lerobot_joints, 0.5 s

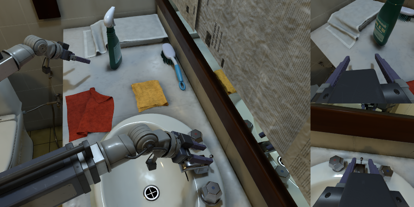R joints 29 7 7 -16 -40 21, 548 -500 899, 58 -53 -62, -68 -73 0, 38. L joints 0 35 66 0 -43 0, 724 169 883, 73 0 -69, 0 -100 0, 80. Torso joints 557. Camera 110 -591 1559, 59 36 -72, 52 -85 0
{"right_j1.pos": 29.4, "right_j2.pos": 6.6, "right_j3.pos": 6.7, "right_j4.pos": -16.5, "right_j5.pos": -40.1, "right_j6.pos": 21.1, "right_grip.pos": 48, "left_j1.pos": -0.1, "left_j2.pos": 34.7, "left_j3.pos": 65.8, "left_j4.pos": -0.3, "left_j5.pos": -43.3, "left_j6.pos": 0.2, "left_grip.pos": 100, "t1.pos": 556.7}

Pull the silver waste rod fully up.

{"right_j1.pos": 29.4, "right_j2.pos": 6.4, "right_j3.pos": 6.5, "right_j4.pos": -16.6, "right_j5.pos": -39.8, "right_j6.pos": 21.2, "right_grip.pos": 48, "left_j1.pos": 0.0, "left_j2.pos": 34.4, "left_j3.pos": 65.5, "left_j4.pos": -0.1, "left_j5.pos": -43.0, "left_j6.pos": 0.1, "left_grip.pos": 100, "t1.pos": 551.4}
